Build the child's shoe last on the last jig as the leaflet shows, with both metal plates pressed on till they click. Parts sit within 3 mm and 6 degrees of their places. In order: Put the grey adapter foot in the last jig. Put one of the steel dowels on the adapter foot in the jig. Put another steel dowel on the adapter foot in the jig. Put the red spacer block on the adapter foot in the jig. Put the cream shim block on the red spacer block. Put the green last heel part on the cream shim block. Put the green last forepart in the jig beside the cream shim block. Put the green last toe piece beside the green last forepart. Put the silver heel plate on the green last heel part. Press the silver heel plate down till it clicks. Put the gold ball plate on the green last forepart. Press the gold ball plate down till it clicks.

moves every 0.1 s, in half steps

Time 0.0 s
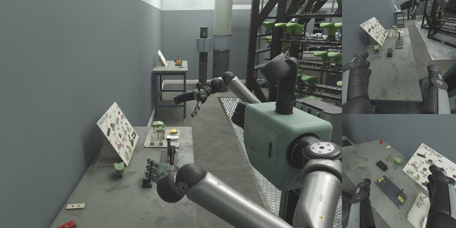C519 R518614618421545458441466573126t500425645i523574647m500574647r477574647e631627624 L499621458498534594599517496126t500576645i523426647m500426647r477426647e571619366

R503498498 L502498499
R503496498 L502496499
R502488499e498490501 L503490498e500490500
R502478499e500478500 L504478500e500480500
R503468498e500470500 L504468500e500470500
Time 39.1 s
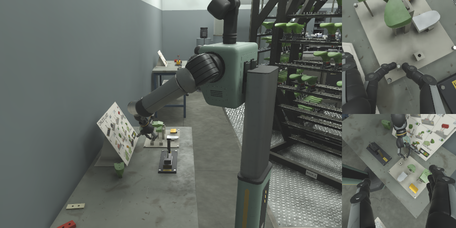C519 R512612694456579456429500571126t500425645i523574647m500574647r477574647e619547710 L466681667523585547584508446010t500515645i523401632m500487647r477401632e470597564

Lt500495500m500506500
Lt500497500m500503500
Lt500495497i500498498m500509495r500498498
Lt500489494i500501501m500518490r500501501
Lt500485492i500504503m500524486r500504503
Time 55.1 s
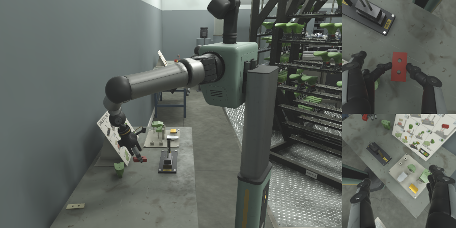C519 R512611693456579456429500571126t500425645i523574647m500574647r477574647e618546710 L461658557536592515539499408026t500523644i523422645m500479646r477422645e456558484

L551494557504442495500
L552494555504442495500
L552494555507440496500
L550496551507440496500
L547496551507442496500e506512494
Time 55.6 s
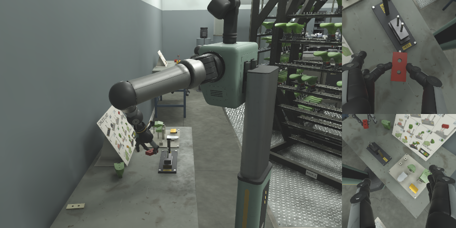C519 R512611693456579456429500571126t500425645i523574647m500574647r477574647e618546710 L474657574525590536582500443026t500523644i523422645m500479646r477422645e460562479

L545500547508442497500e503514501
L542502542509442499500
L534504530506450498500
L522504519506460498500
L513510508504472500500
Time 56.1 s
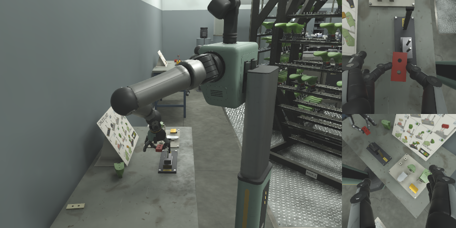C519 R512611694456579456429500571126t500425645i523574647m500574647r477574647e618546710 L483658584506586550599500489026t500523644i523422645m500479646r477422645e461567480

L506516501503486501500t500482493i500501501m500528487r500501500
L503512498t500488496i500503501m500519493r500503501
Lt500490497i500502501m500516494r500502501
Li500501500
Lt500490497i500499500r500499500
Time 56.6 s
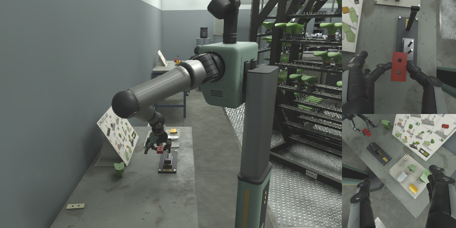C519 R512611693456579456429500571126t500425645i523574647m500574647r477574647e618546710 L484660585503586551600500495027t500524644i523424646m500479646r477424646e462569480

L503498501
L510498512
L519498526
L530498543501498502500
L538498554e472530568
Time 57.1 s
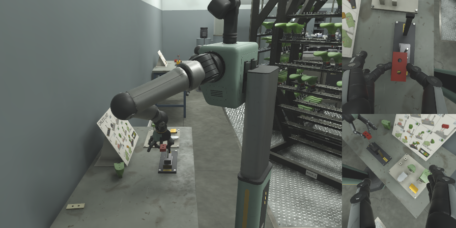C519 R512611693456579457429500571126t500425645i523574647m500574647r477574647e618546710 L489660592502586552600500495027t500524644i523423646m500479646r477423646e459572486

L537504550501500502500e477528567
L528510539
L517514520501500502500
L508512505
L502508496
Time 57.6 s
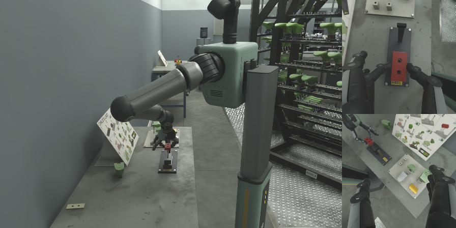C519 R512612694456579456429500571126t500425645i523574647m500574647r477574647e618546710 L494663600501585552600501495027t500524644i523423646m500479646r477423646e456579497

L501502497
hold
hold
hold
hold
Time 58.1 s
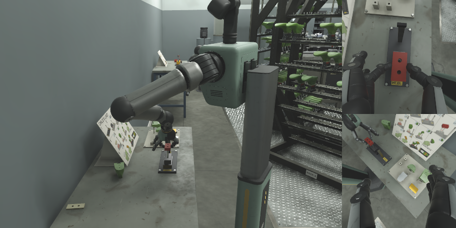C519 R512612694456579456429500571126t500425645i523574647m500574647r477574647e618546710 L494664600501585552600501495027t500524644i523423646m500479646r477423646e456579497

L500498496
hold
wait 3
L501500497
L500502496
L500504496
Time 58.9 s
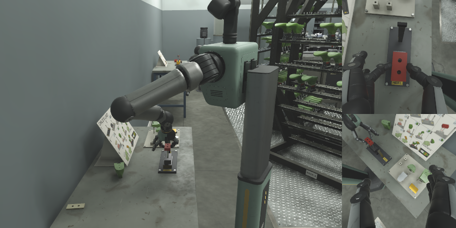C519 R512612694456579456429500571126t500425645i523574647m500574647r477574647e618546710 L493664599501585552600501495027t500524644i523423646m500479646r477423646e456579497

L501506497
L503506498
L503506498
L501508497
L501508497
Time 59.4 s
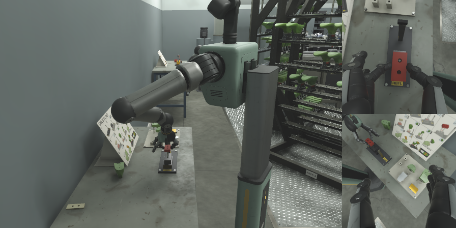C519 R512611694456579456429500571126t500425645i523574647m500574647r477574647e618546710 L493666599501585552600501495027t500524644i523423646m500479646r477423646e457580496

L501508497
L501508497
L501510497
L502510499
L503508498
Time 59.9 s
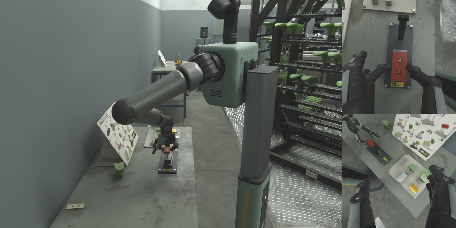C519 R512611694456579456429500571126t500425645i523574647m500574647r477574647e618546710 L493669599501585552600501495027t500524644i523423646m500479646r477423646e457581497

L502508496
L501510497
L501510497
L501508497
L501508497
